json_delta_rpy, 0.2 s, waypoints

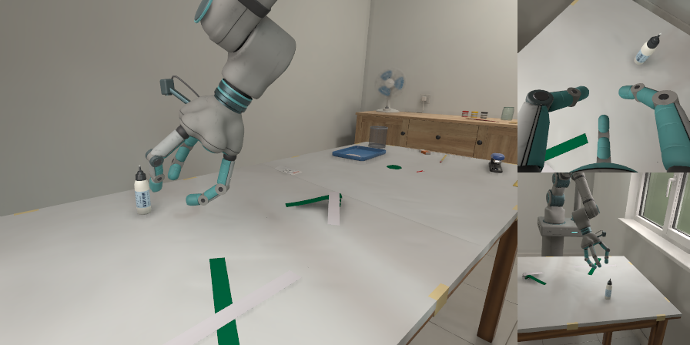R 746 145 115, 45 36 -82, 22 -93 -29, 59, tips 0 -39 177, 34 20 177, -34 20 177. Camera 234 389 293, 73 -63 -27, -66 -75 1

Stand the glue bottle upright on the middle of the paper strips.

{"arm": {"position": {"x": 52.4, "y": -15.4, "z": 3.5}, "rotation": {"roll": 0.3, "pitch": -1.0, "yaw": -2.4}, "grip": 0.35, "thumb": {"thumb_x": 0.0, "thumb_y": -3.6, "thumb_z": 2.0}, "index": {"index_x": 2.7, "index_y": 1.8, "index_z": 2.0}, "middle": {"middle_x": -2.8, "middle_y": 1.9, "middle_z": 1.8}}}
